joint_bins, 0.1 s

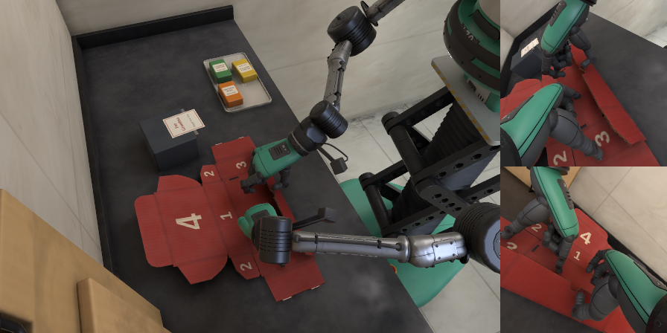R joints 51 8 -71 85 1 -69 64, 533 102 34, 21 4 -98, 96 18 21, 25, tips 17 20 105, 16 76 107, 6 44 75, -10 40 66, -21 39 60. L joints 50 34 -41 65 83 -80 -65, 533 209 14, -13 2 -99, -20 98 5, 72, tips 15 12 123, 15 -105 124, 6 -43 74, -10 -40 66, -21 -39 60. Torso joints 248. Base. Camera 632 571 743, -9 -61 -79, -99 15 0

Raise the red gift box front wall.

129 126 129 122 131 133 126 64 128 128 128 128 128 128 128 128 128 128 128 128 128 128 128 128 128 128 127 128 128 128 186 128 128 128 129 128 128 128 128 128 128 128 128 128 128 128 128 128 128 128
